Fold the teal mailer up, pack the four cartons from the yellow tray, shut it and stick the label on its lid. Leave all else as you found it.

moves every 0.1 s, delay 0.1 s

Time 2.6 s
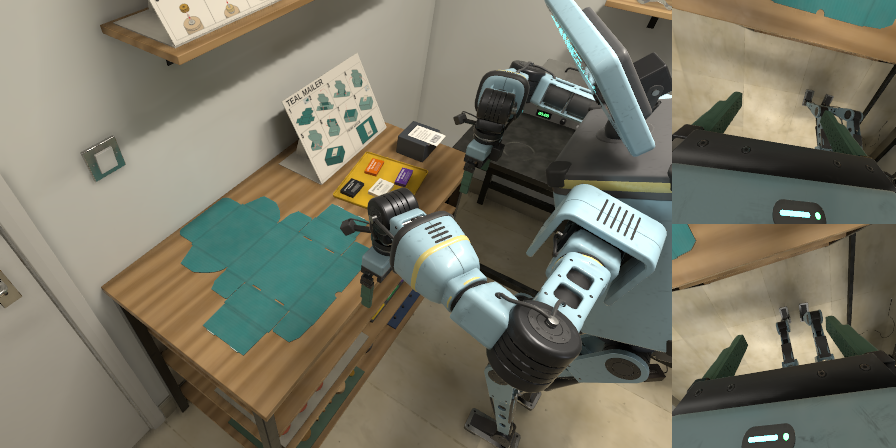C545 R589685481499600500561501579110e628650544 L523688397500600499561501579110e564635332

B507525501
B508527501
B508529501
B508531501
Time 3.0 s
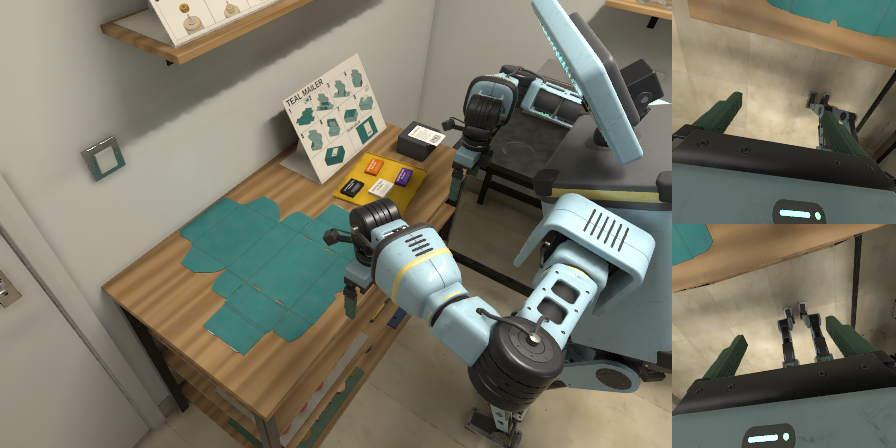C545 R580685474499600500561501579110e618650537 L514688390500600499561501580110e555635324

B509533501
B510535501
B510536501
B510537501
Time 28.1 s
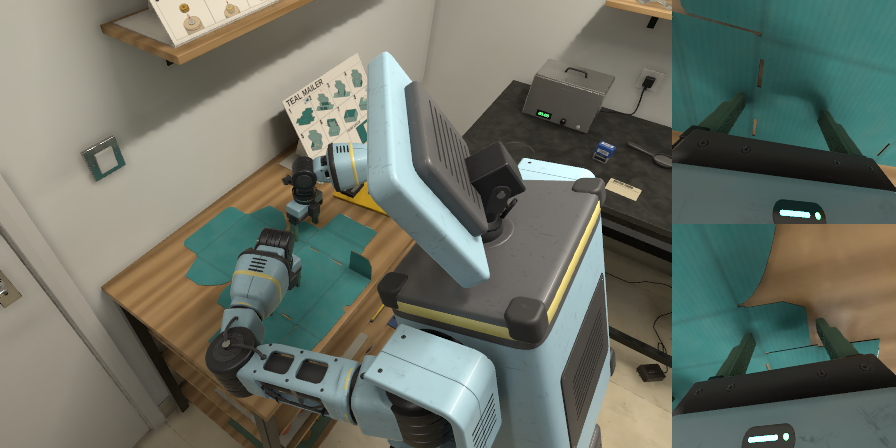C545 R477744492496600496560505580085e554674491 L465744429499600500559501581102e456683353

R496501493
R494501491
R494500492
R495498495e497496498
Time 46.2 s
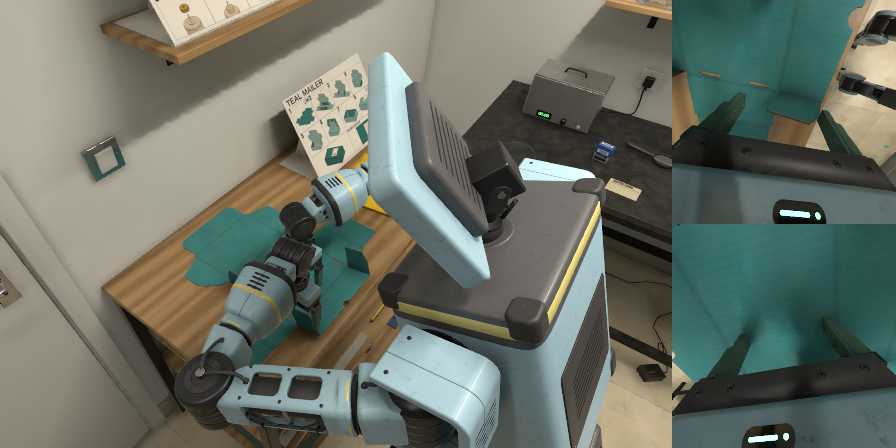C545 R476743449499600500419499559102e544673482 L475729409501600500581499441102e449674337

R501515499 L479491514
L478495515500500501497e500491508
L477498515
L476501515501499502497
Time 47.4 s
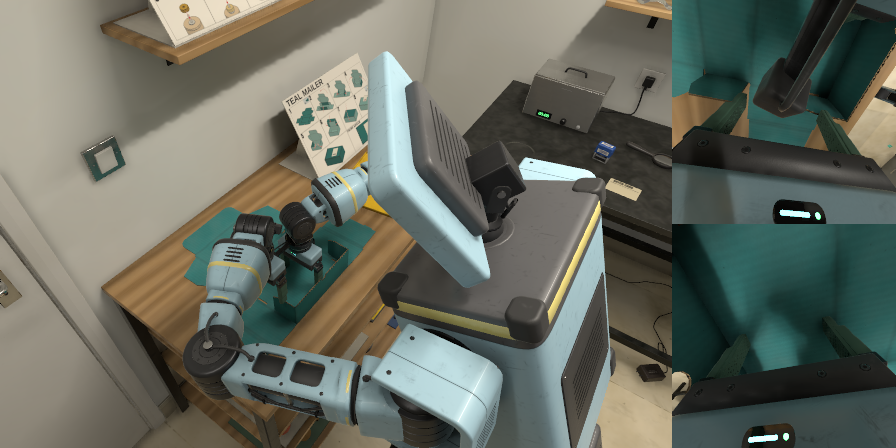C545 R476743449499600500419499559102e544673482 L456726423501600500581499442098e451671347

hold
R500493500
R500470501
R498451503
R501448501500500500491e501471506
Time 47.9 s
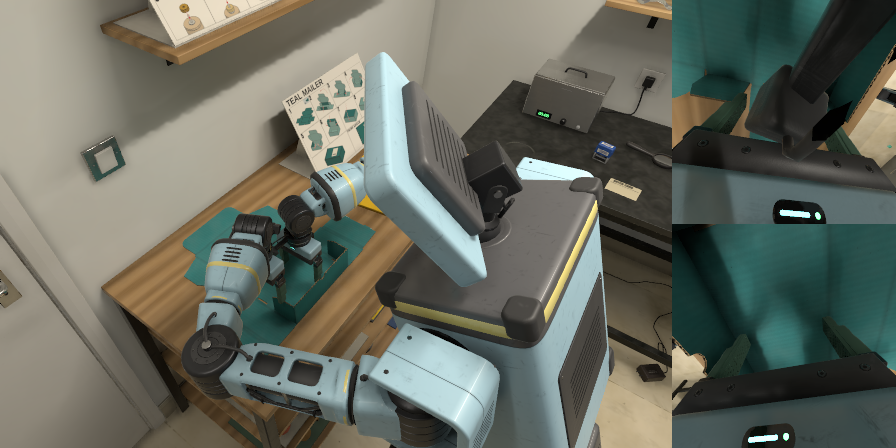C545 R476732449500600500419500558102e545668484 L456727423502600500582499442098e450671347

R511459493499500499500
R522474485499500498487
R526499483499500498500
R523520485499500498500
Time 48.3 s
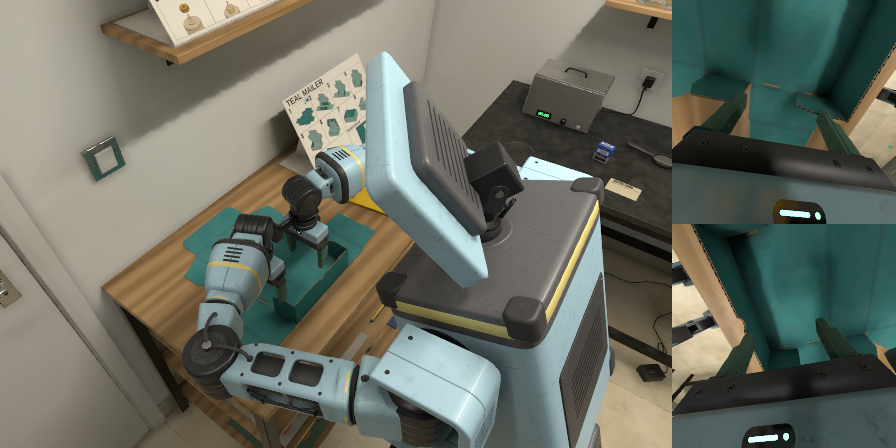C545 R482720445501600499419501558085e547661486 L456727423501600500582499442098e451671347

R513536491499500498500
R502542498e500520497
R498541501e499518495
R497535502e499517495
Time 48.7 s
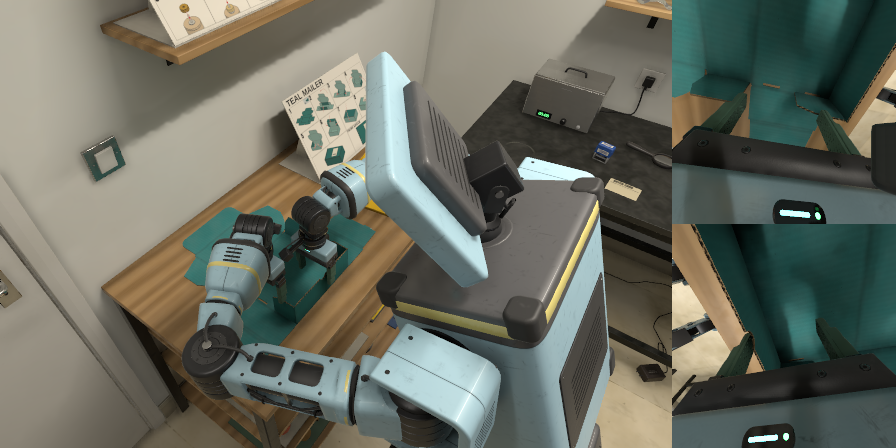C545 R487737442503600498419503559085e548670486 L456727423501600500582499442098e451671347

R498528501e500514496
R500522500
R500514500
hold
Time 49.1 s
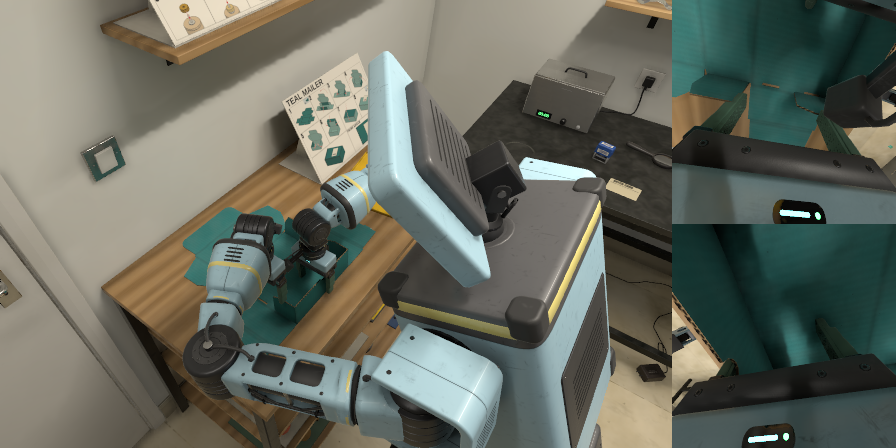C545 R486743442501600499419501559084e548673485 L456726423501600500581499442098e451671347

hold
hold
hold
L490495507
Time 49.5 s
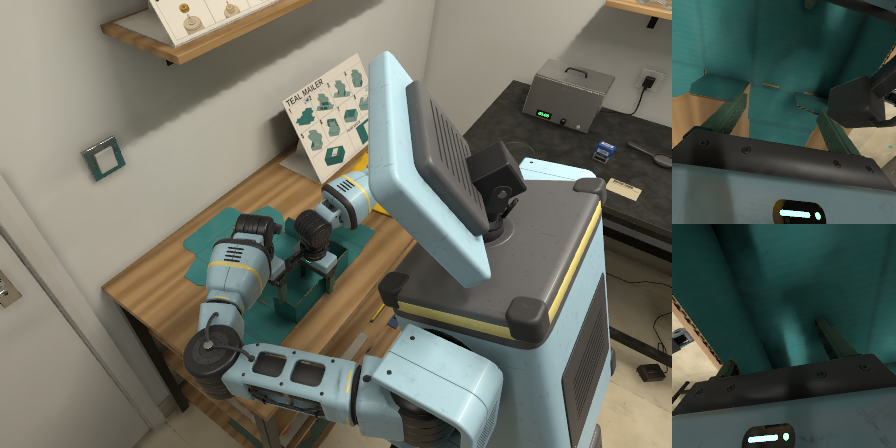C545 R486743442500600500419499559084e548673486 L456726423501600500581499442098e451671347

L478484515500500500500
L464484525
L458497529500500501500
L463511525
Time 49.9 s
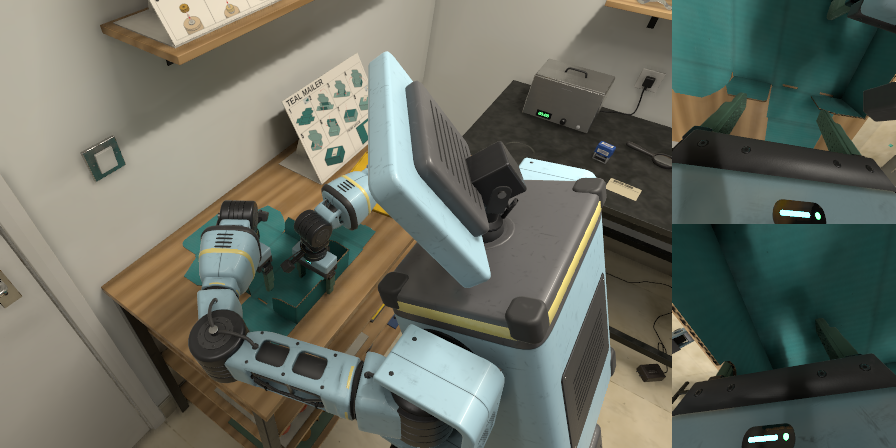C545 R486743442500600501419499559084e548673486 L444721432502600500582499442099e453667356

L473522518
L485532510e509511513
L494536504e505513505
L498525501
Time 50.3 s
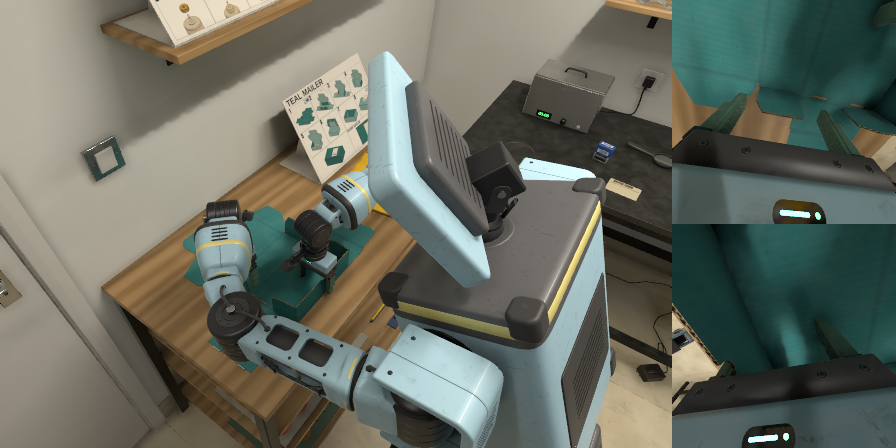C545 R486743442499600501419499559084e548673486 L437733437501600500582499442099e458671364

L499510501500500501500
hold
hold
hold
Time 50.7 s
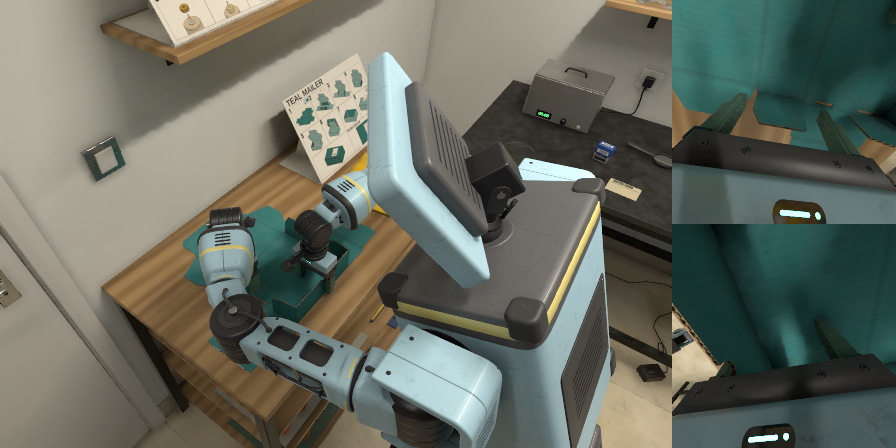C545 R486743442499600501419499559084e548673486 L437735437500600500582500442099e458672364

hold
L498503500
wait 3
L503500496
L507498491
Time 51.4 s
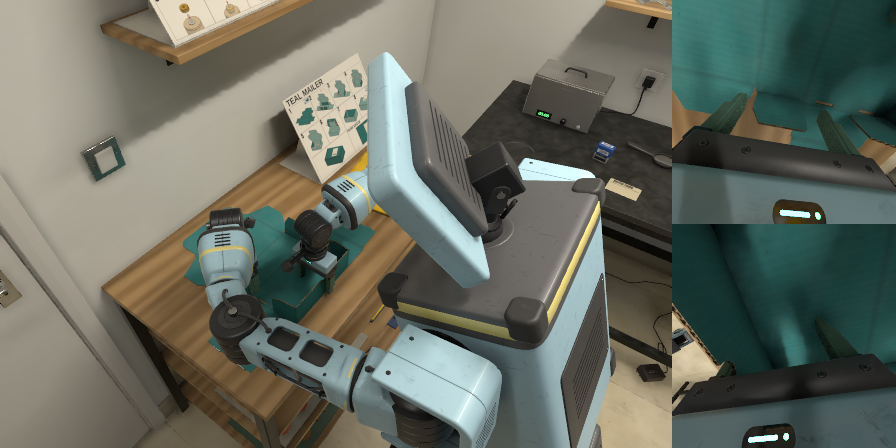C545 R486743442499600501419499559084e548673486 L437735436500600500582500442099e457673362

L508494491
L509489493500500499487
L512485492498500497500
L515485490496500494500
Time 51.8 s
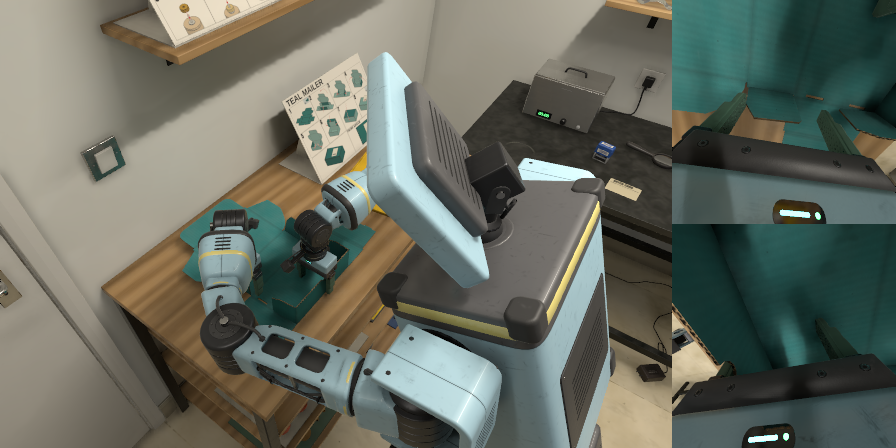C545 R486743442499600500419499559084e548673486 L440730433499600501582501442091e454670357

L518489488495500492500
L521493486494500492500
L522497485495500493500
L522501485e496500489
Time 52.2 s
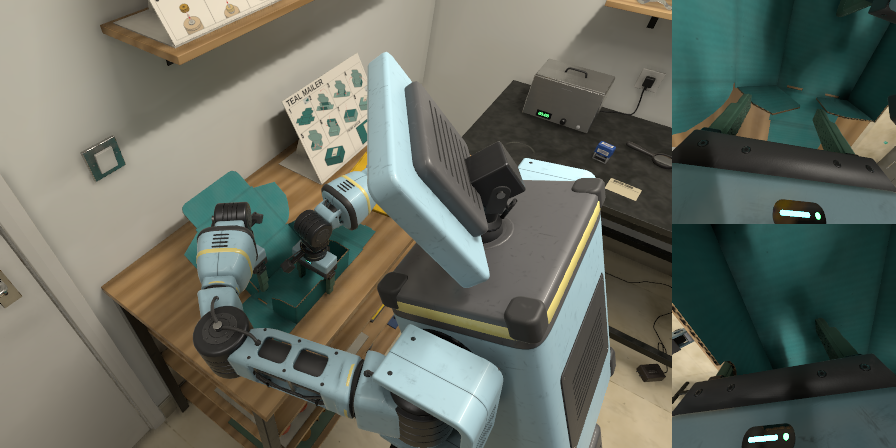C545 R486743442499600500419499559084e548673486 L448724428506600496582493443087e452669353

L522505485497501496500
L521509486498501497497
L518513488499500499500
L513515490501500501500
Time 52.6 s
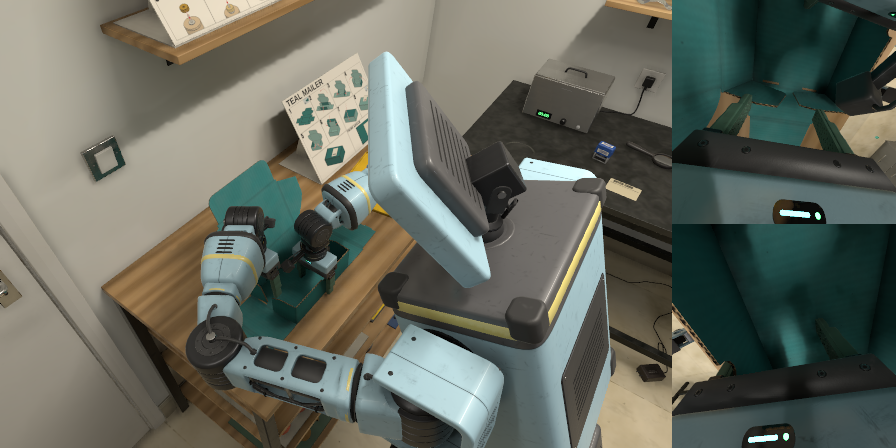C545 R486743442499600500419499559084e548673486 L457724422508600495581491443084e451670348

L508517493503500503500
L504518497503500505487
L501515499501500503500
L501513499500501500500
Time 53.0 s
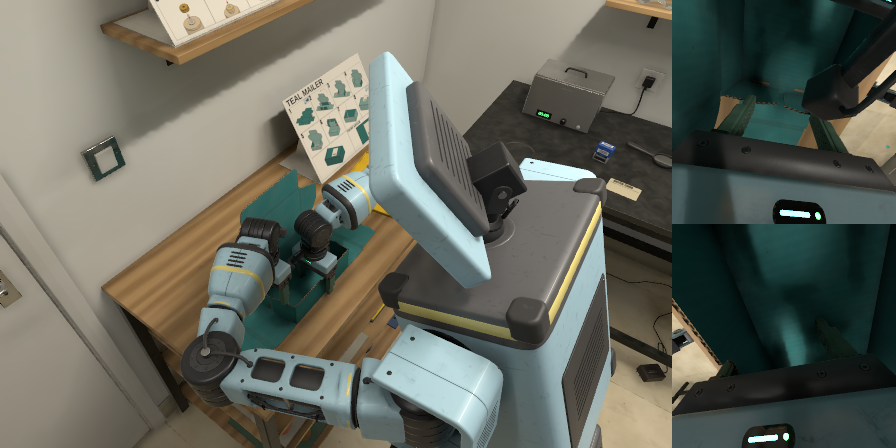C545 R486743442499600500419499559084e548673486 L460726420500600501582501443070e450671344

hold
hold
hold
R503500498 L501513498499500499505
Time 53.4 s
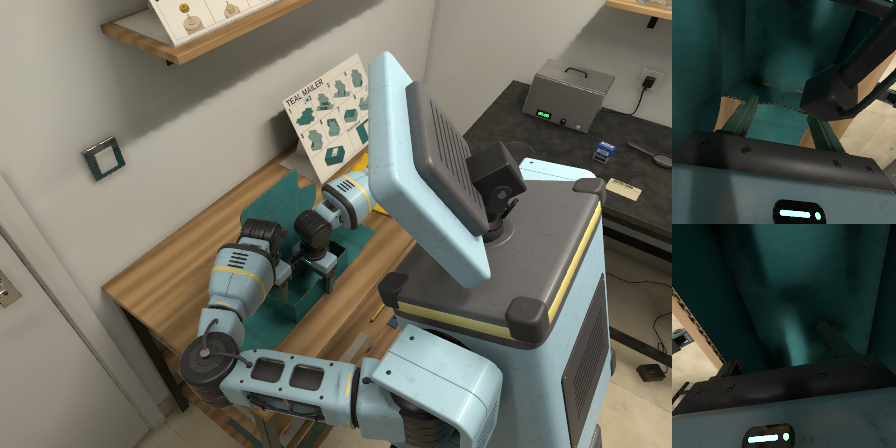C545 R486743442499600500419499559084e548673486 L460726420500600501582500442070e450671344

R506485497 L501513498498500499500
R505465496 L501514498
R503451499e501473506
R504451503499503499500e504472508
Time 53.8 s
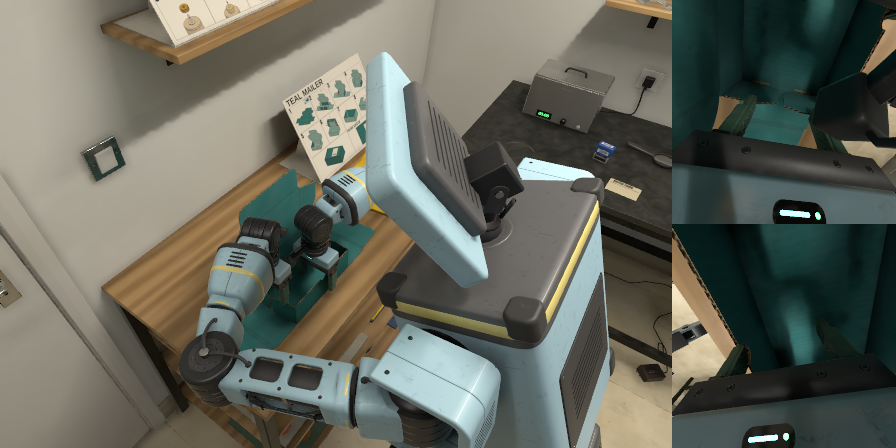C545 R488733441502600499419502559085e549667488 L460726420501600500582499442074e450671344

R507458509500506499500e509477510
R512475518500511500500e517487515
R516491527500516500500e524494519
R519500531500519500500
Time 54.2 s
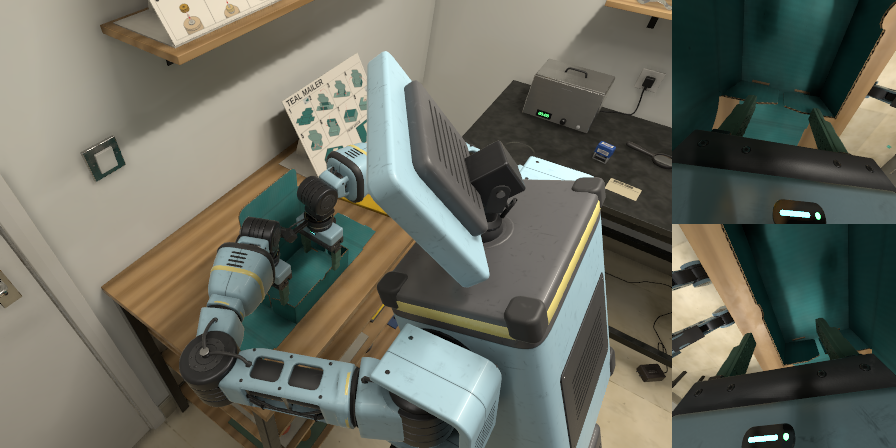C545 R492718446501600498427502568085e556660494 L460726420501600500582499442074e450671344

R519500531501519500500
R519500530501518500500
R518501529501518500500
R518501529501518500500
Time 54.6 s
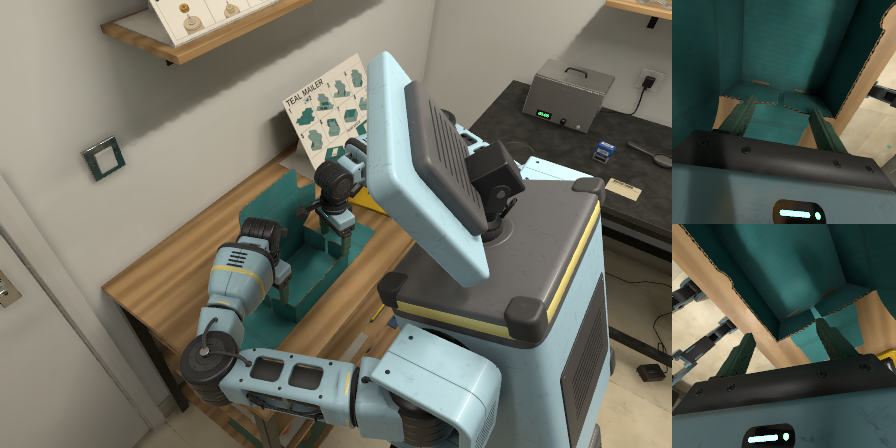C545 R501718460500600499449501586085e568660501 L460726420501600500582499442074e450671344

R517502529500518500500
R514505527500518500500e525499510
R511508525500519500496
R508509522500519500500
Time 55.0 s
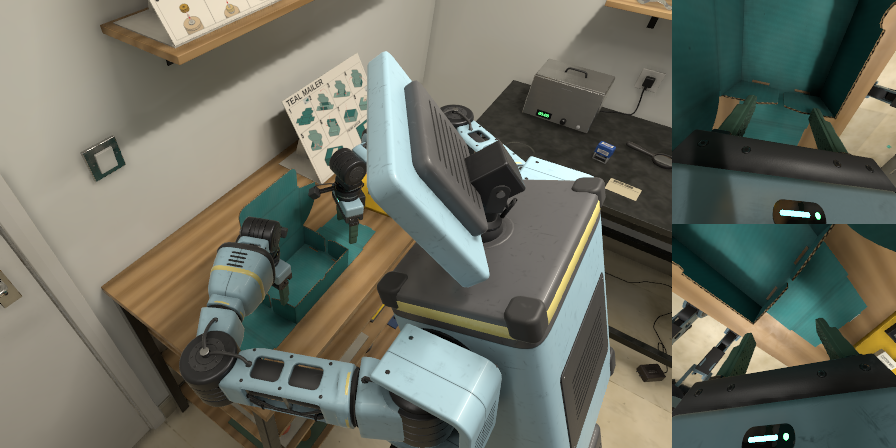C545 R508719472499600499474501597084e579660506 L460726420501600500582499442074e450671344

R505511521499518500497
R504513520499518500500
R503515519499518500497
R502515518499518500500
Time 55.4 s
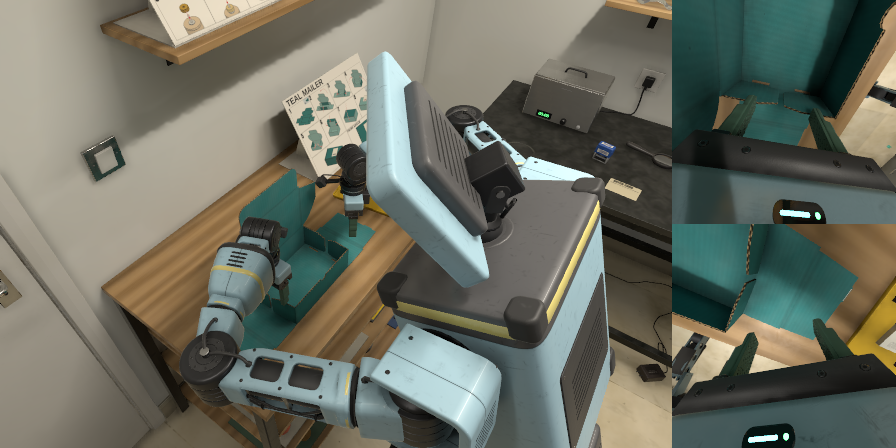C545 R511724481499600498502502600074e585663507 L460726420501600500582499442074e450671344

R502516519499518500497
R502515519499518500500
R502516518498518500496e507503501
R502515518499518500500
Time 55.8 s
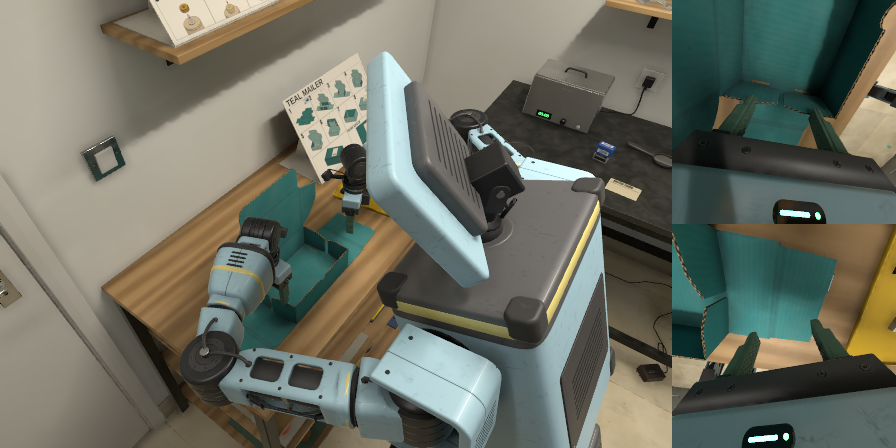C545 R512730488498600496530504595067e588666507 L460726420501600500582499442074e450671344

R501515518499518500500
R501519517499518500500
R501522515499516501500
R501522509499509501500
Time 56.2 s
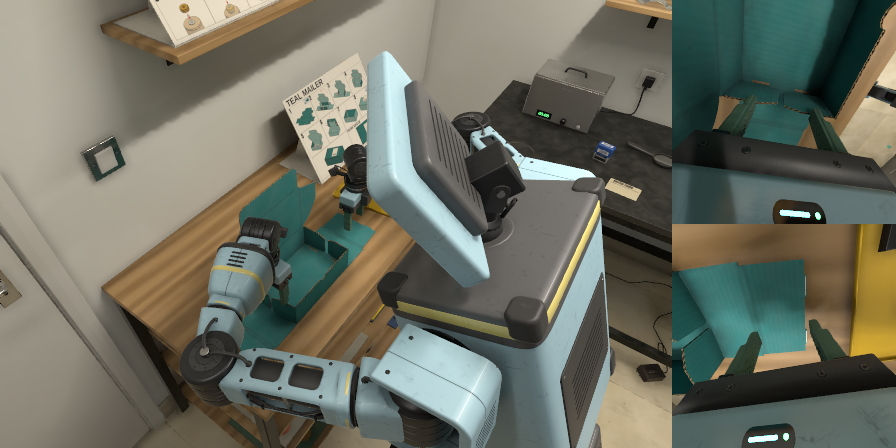C545 R513738496497600495554506584068e591669507 L460726420501600500582499442074e450671344

R500519504500503500497
R499512501
R499505500
hold
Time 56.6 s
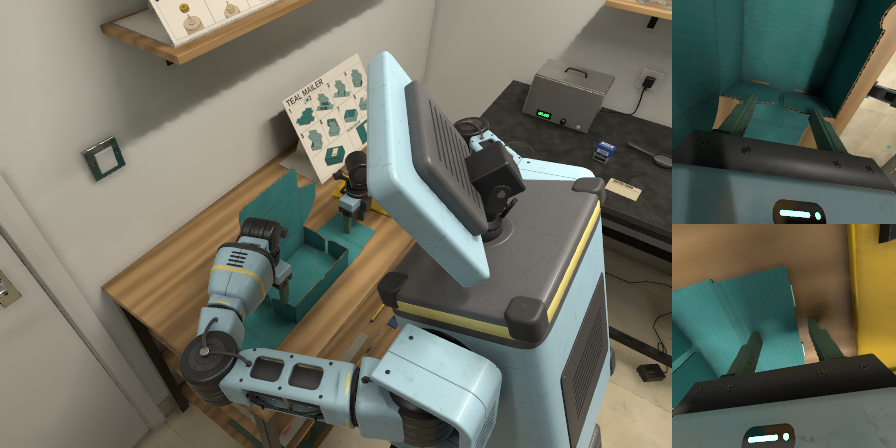C545 R514743498496600495559506581064e591671507 L460726420501600500582499442074e450671344

hold
hold
hold
R497503499499499500500
R494502497
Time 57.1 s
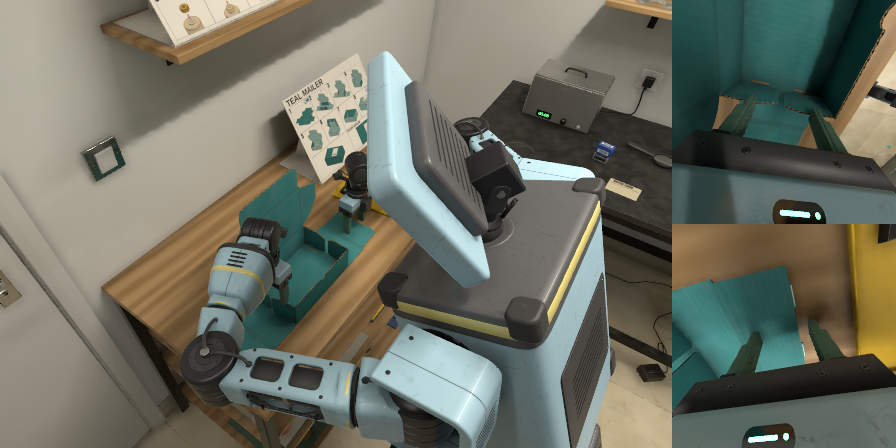C545 R514744498496600496559506581065e590671507 L460726420501600500582499442074e450671344

R492501496
R492501494
R494501494
R495501494
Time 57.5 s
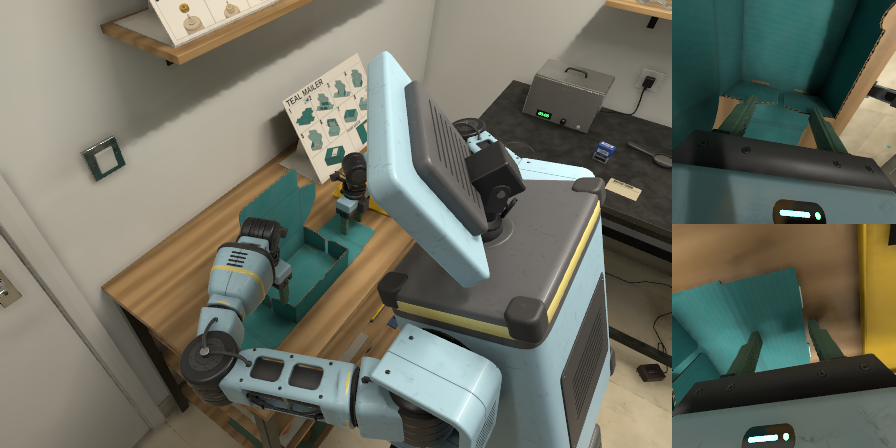C545 R511743496496600495559506581065e588671507 L460726420501600500582499442074e450671344

R496499496501499499500
R497497497503499497500
R496495496507499495500
R495493495511499493500e479491496
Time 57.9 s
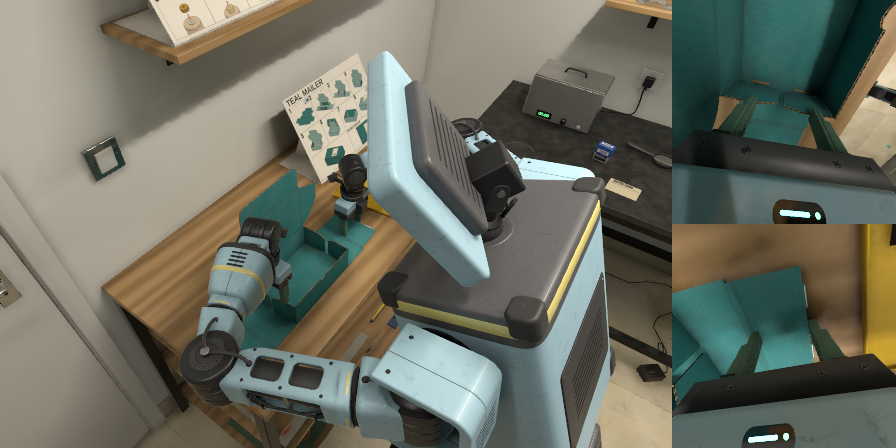C545 R511742495501600502558498581065e585671506 L460726420501600500582499442074e450671344

R494492494512499491500e474490494
R494491493513499491500
R493491492513499491500
R492492491513499491500
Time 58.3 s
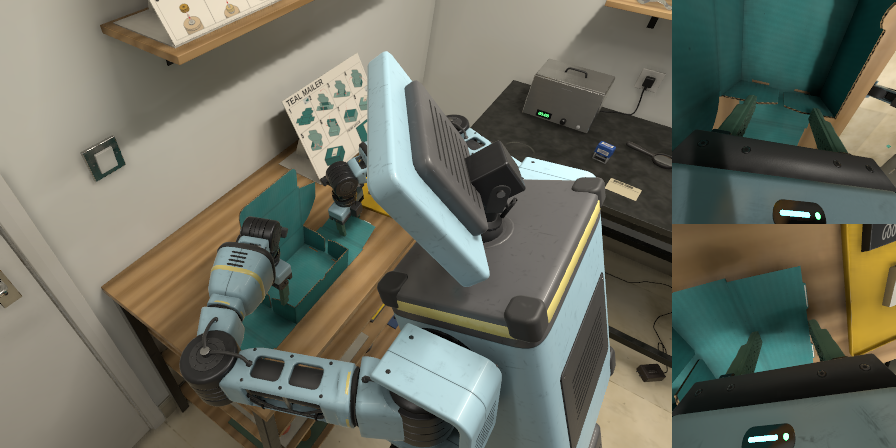C545 R510739494516596522556473578066e573667503 L460726420501600500582499442074e450671344

R491490489510499493500
R489489487507499495500
R488490486503499498500
R490492488499499501481
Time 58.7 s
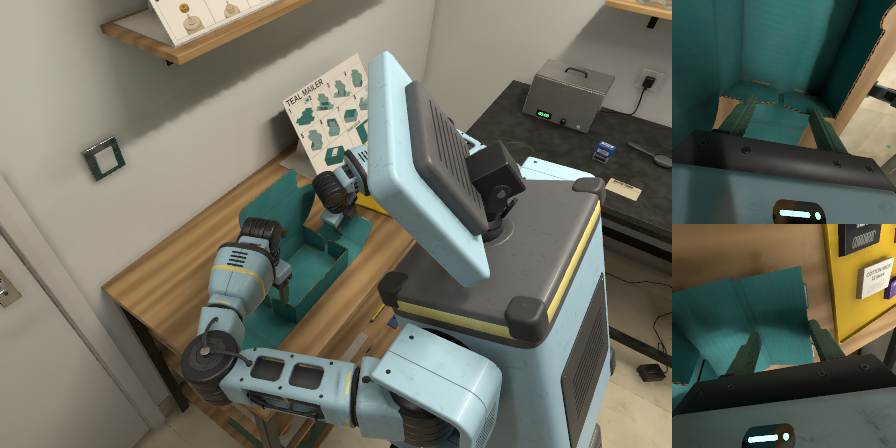C545 R508734491525590535553457573066e564665499 L460726420501600500582499442074e450671344

R498496503492499506500
R507500518485499510470
R514502528483500511500e549499521
R514500531483500512478e550497518
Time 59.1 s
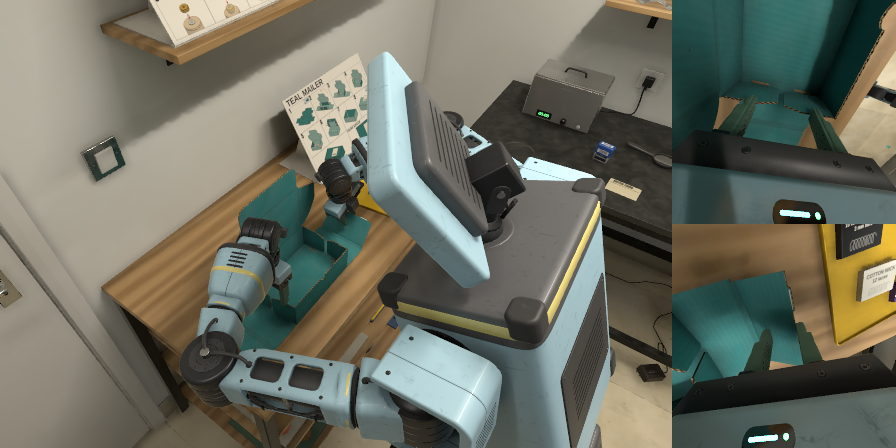C545 R511732497514597520556475579030e576664504 L460726420501600500582499442074e450671344

R515497533484500512500
R515498531485500510500
R510509520490500506500
R503522507
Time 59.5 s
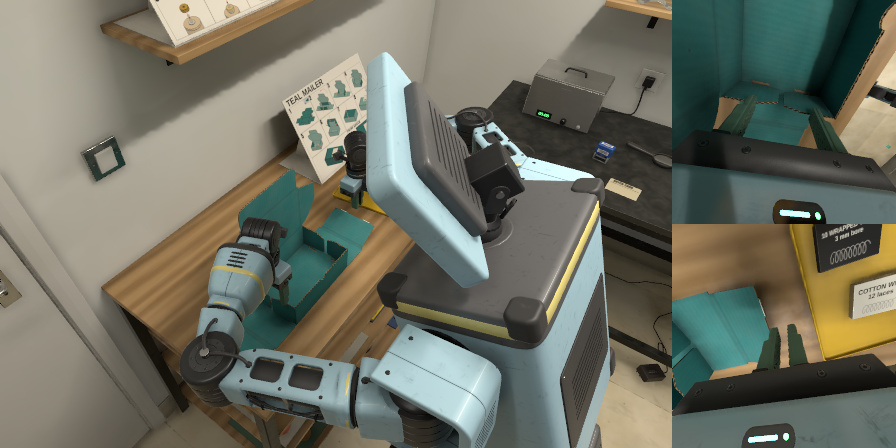C545 R517732509500600500558500581012e593665508 L460726420501600500582499442074e450671344

R499529500
R499527500
R500517501
R499507500
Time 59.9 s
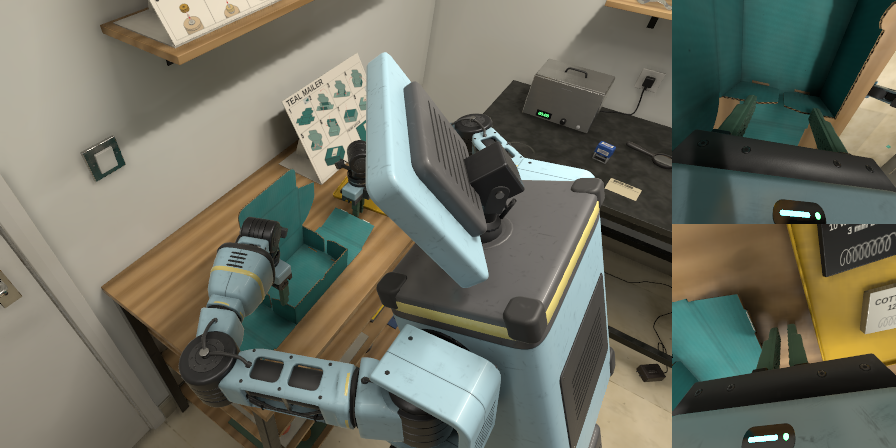C545 R517742509500600500558500581012e592669508 L460726420501600500582499442074e450671344

hold
hold
R496502497
R492503494
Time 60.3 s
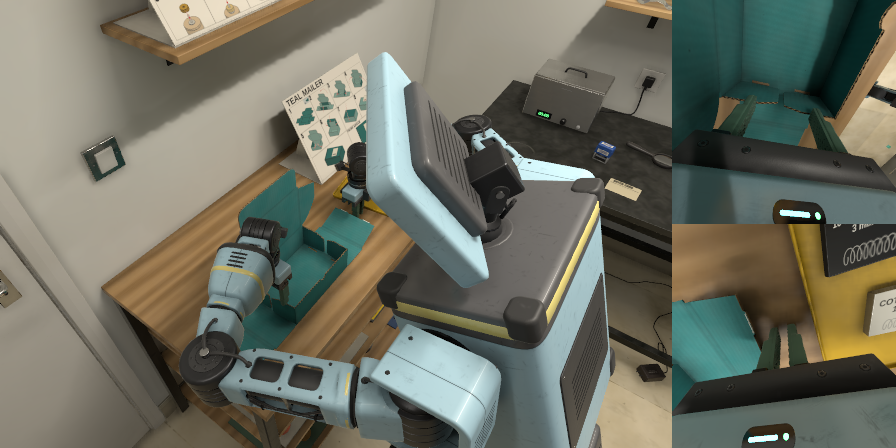C545 R516743508500600500558500581012e591670508 L460726420501600500582499442074e450671344

R491500493500499500500
R493495494
R494489494e496492500
R494484494500500500508
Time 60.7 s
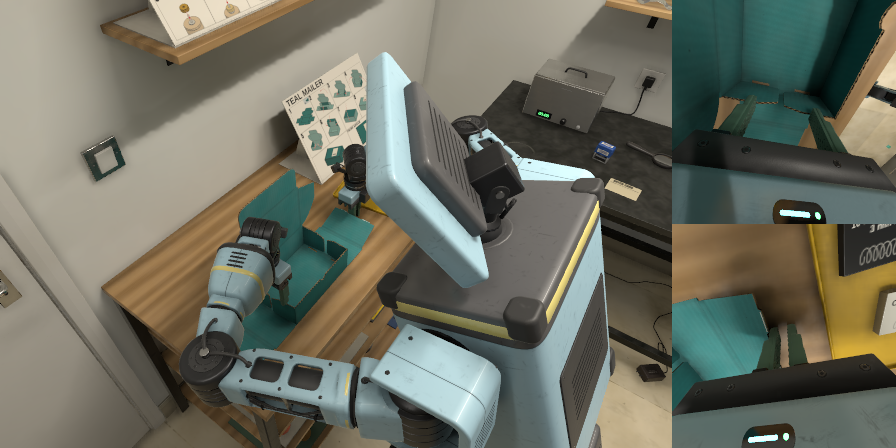C545 R514740506500600500557500582012e589669507 L460726420501600500582499442074e450671344

R493481493
R492480491500500500508
R492480491
R491481490500500500507
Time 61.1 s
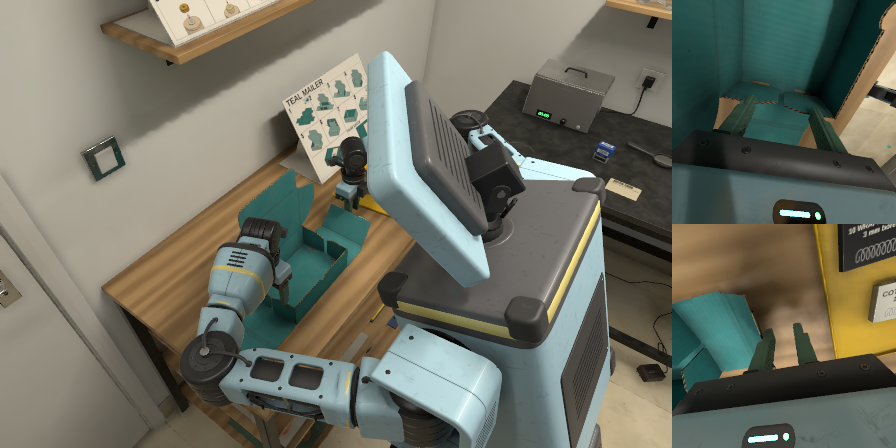C545 R511731502500600501557500582027e587665507 L460726420501600500582499442074e450671344

R491481489
R490481488499500500507
R489482487
R489484487500500500508
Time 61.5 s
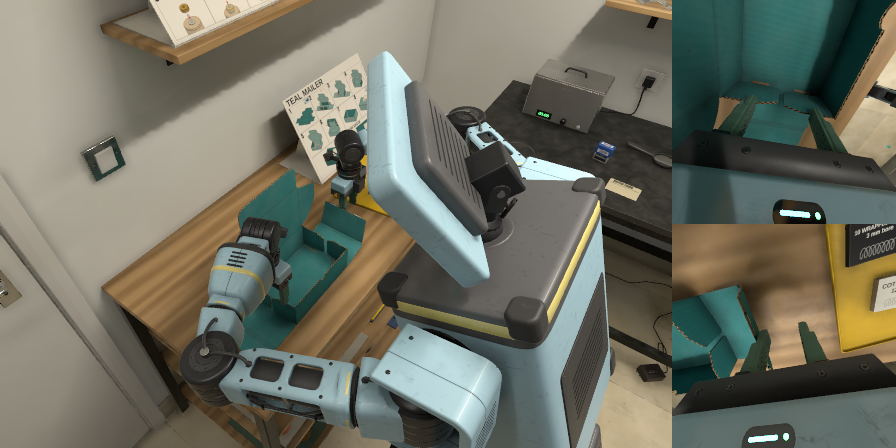C545 R508723497500600500557500582040e584662507 L460726420501600500582499442074e450671344

R488485486501500501500
R487487484501500501505e488491497
R487488484502501503500
R486490483503500504506
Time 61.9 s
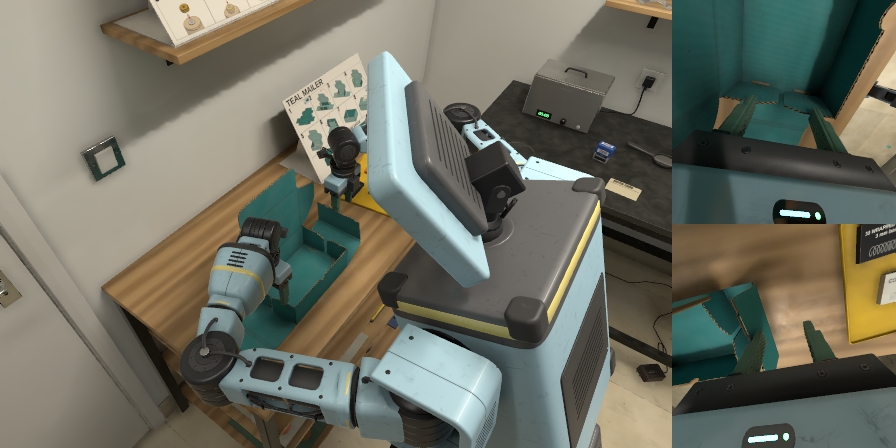C545 R503717490497600502557500582053e580659506 L460726420501600500582499442074e450671344

R486492483503500505500
R485495481503500505507
R485498481503500505500
R486500481503500505507
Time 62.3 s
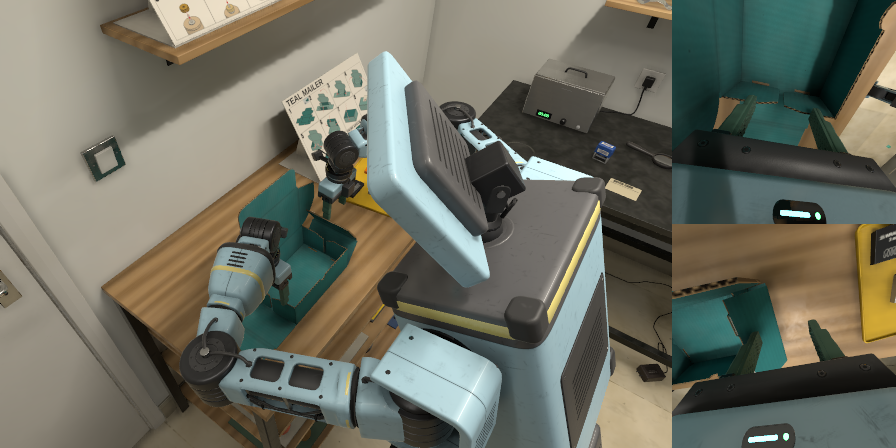C545 R497714482490599507557500582065e575658504 L460726420501600500582499442074e450671344

R486503482504500505500
R486507482504500506506e488500495
R487511482504500506500
R488513484504499505500
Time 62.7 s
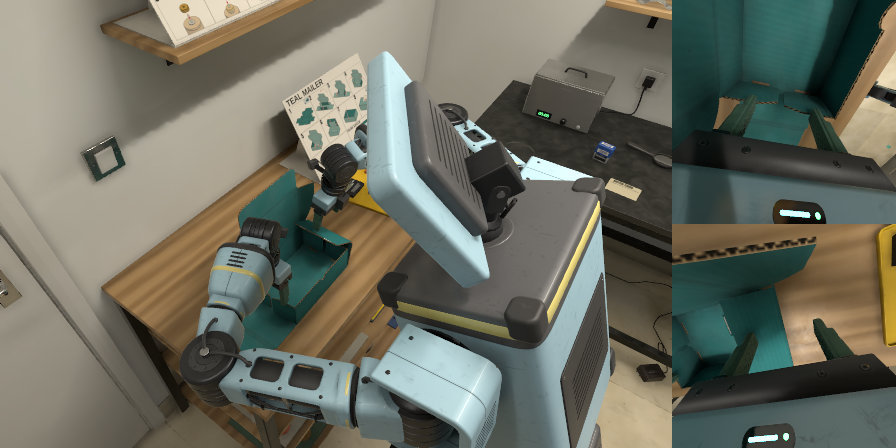C545 R491715474481597513558500582078e570659502 L460726420501600500582499442074e450671344

R489516486504499505500
R491518489504500506500
R493518494504500505500
R495517499503500504495
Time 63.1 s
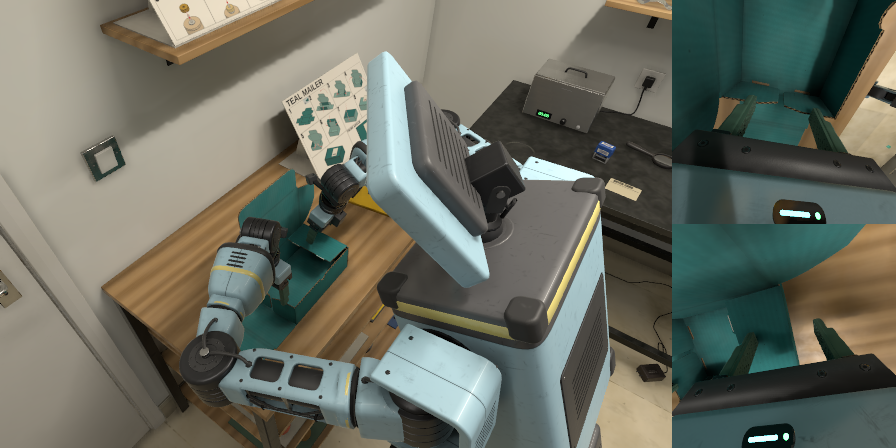C545 R488722469473594519558500582078e567663500 L460726420501600500582499442074e450671344

R496516501503499505500
R497517502504500506489
R497516502505500506500
R497515502505500506483
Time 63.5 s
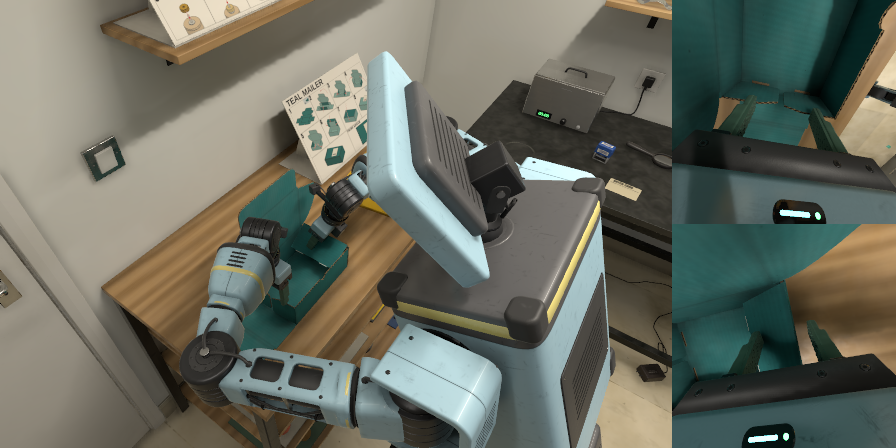C545 R487728469466591524558500582062e567666500 L460726420501600500582499442074e450671344

R498516504503500504500e501506500
R500517507501500501468
R499515508
R500514510501500499483
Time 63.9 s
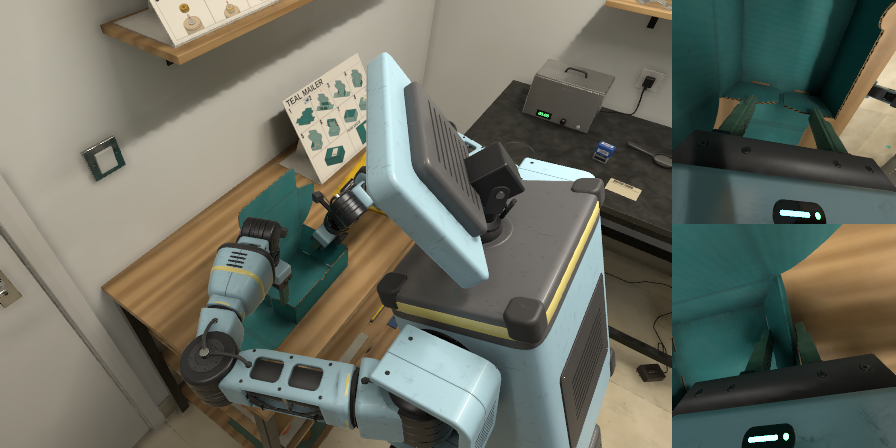C545 R486734470461588526557501582026e568669500 L460726420501600500582499442074e450671344

R500511510504500497500
R501508510507501495496
R502502509508501494500
R502501510508501494500
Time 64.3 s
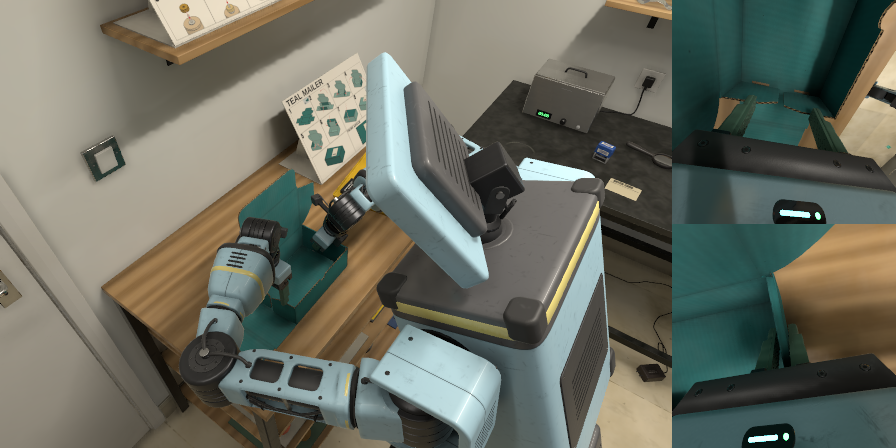C545 R487736472465588532556493582014e566670499 L460726420501600500582499442074e450671344

R501501509506501496500
R501502508
R501506507503501498500
R501511507
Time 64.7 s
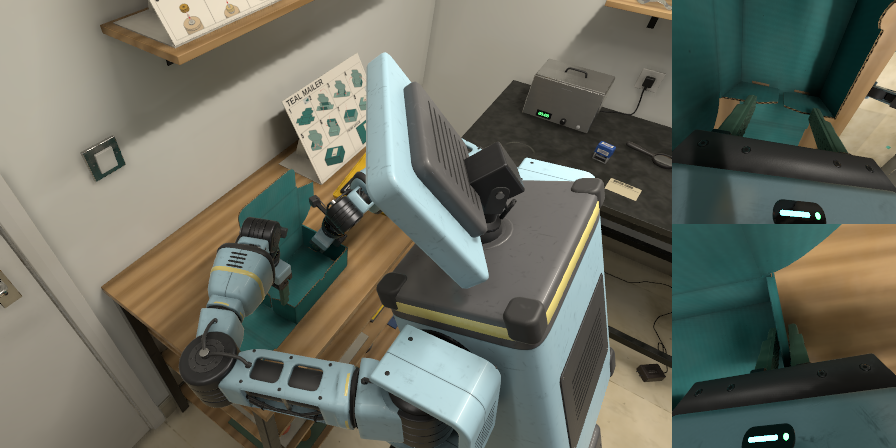C545 R487736472467588535556489582014e565670499 L460726420501600500582499443074e450671344

R501517507
R502521507502501498510
R502522507e496506496
R503521507502501496503
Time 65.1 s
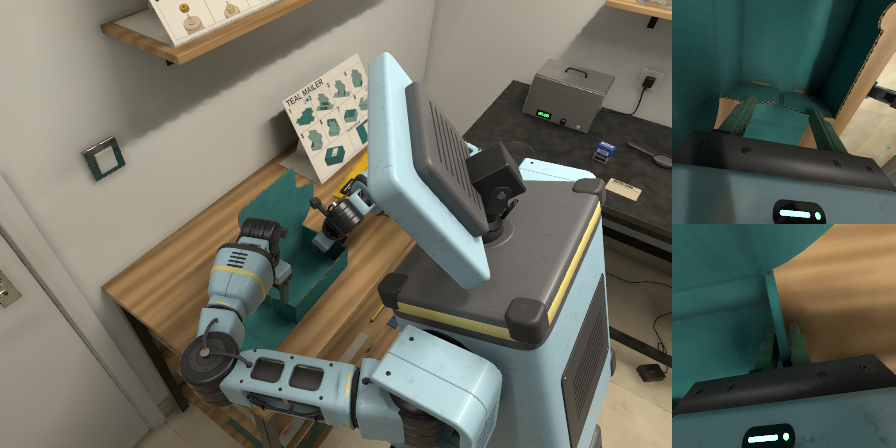C545 R487740473467587535556489582025e565672498 L460726420501600500582499443074e450671344

R500516506502501498500
R500518506
R501518507
hold
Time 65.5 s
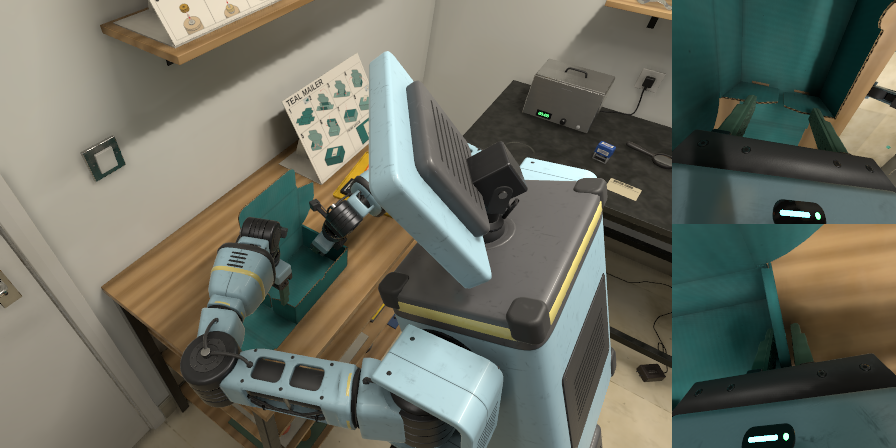C545 R487740473467588534556489582020e565671498 L460726420501600500582499443074e450671344

hold
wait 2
R500509507
R499502506
R498495505
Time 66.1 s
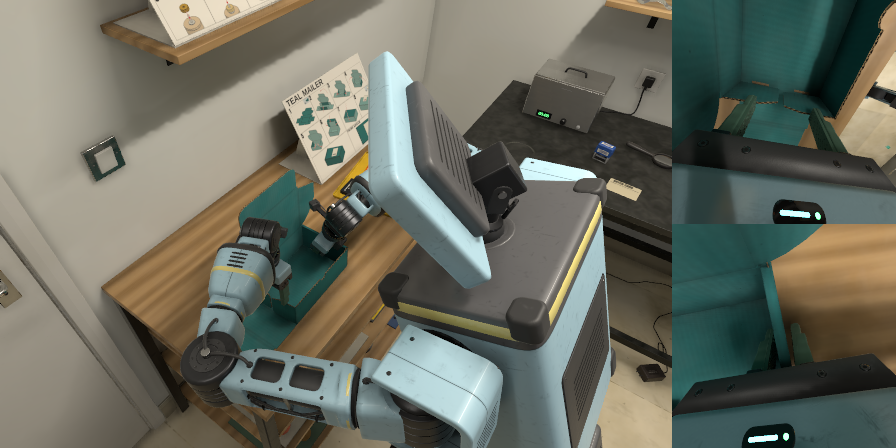C545 R487740473468588534556488582020e565671498 L460726420501600500582499443074e450671344

R497490504503501500496
R498491504
R500495505502501501495
R501497506
